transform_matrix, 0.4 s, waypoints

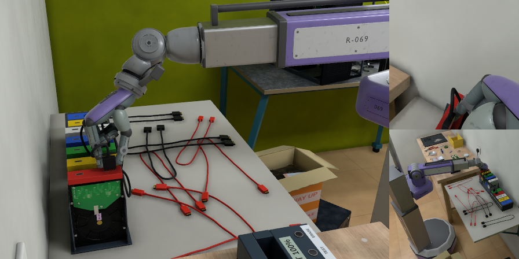R 709 -221 184, 7 38 -92, 97 -23 -2, 0, tips 20 35 122, 16 68 123, 7 32 70, -8 29 63, -17 31 56. Base. Camera 1006 476 604, -52 -74 -43, -82 57 2
matrix: 0.221 0.973 0.070 0.709 0.897 -0.231 0.376 -0.221 0.382 -0.021 -0.924 0.184; gripper: 0.000; thumb: 0.020 0.035 0.122; index: 0.016 0.068 0.123; middle: 0.007 0.032 0.070; ring: -0.008 0.029 0.063; little: -0.017 0.031 0.056
base: 0.000 0.000 0.000

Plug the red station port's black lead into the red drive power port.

matrix: 0.222 0.973 0.064 0.711 0.899 -0.230 0.373 -0.222 0.378 -0.025 -0.925 0.182; thumb: 0.016 0.048 0.117; index: 0.017 0.051 0.120; ring: -0.008 0.029 0.062; little: -0.016 0.031 0.057
